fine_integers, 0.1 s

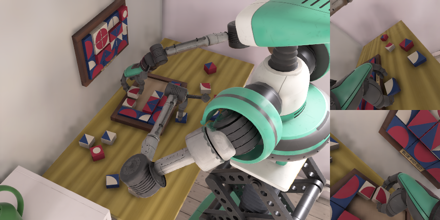R 580 17 68, 0 0 -100, 95 30 0, 39, tips 16 18 125, 24 71 126, 7 71 126, -10 43 56, -22 42 51. L 366 -23 46, 1 0 -100, -47 88 0, 56, tips 15 -11 125, 24 -82 125, 6 -82 126, -10 -40 66, -21 -39 60. Base. Camera -163 788 1045, 42 -56 -72, -79 -61 1
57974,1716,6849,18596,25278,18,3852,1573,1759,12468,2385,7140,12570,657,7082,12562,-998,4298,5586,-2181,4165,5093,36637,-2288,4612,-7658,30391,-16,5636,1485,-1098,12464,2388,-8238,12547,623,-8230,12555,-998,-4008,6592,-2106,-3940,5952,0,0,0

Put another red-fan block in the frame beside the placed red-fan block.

57976,1735,5313,18419,25417,18,2406,1683,3179,12262,2339,6499,12434,637,6396,12321,-1010,4325,5567,-2131,4121,5127,36638,-2292,4608,-7659,30390,-13,5624,1496,-1030,12464,2383,-8226,12547,620,-8220,12554,-1002,-4014,6579,-2075,-3942,5952,1,-3,-2
